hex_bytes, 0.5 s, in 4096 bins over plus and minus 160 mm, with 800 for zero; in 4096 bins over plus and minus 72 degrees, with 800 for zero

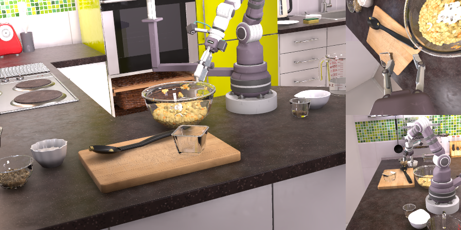R 55 298 1337, -43 85 -30, 22 42 88, 48. Camera 480, -2 29 96, 100 7 0

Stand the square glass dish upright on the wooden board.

807BAA6D46578EDB4A7BB
